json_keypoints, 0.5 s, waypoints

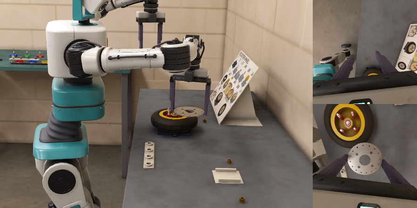R 456 -118 984, 0 0 -100, 89 -46 0, 119. L 390 337 1151, 0 0 -100, 100 6 0, 76. Base. Camera -3 -1583 1486, 21 93 -30, 98 -21 2
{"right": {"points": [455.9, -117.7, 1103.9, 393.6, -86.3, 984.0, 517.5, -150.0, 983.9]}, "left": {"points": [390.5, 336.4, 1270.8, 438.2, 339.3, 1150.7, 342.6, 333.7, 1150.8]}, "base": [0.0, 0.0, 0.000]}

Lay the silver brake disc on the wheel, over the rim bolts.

{"right": {"points": [437.8, 9.1, 1099.6, 380.3, 38.9, 979.7, 495.5, -20.0, 979.6]}, "left": {"points": [390.4, 336.4, 1271.2, 438.2, 339.2, 1151.2, 342.5, 333.6, 1151.2]}, "base": [0.0, 0.1, 0.000]}
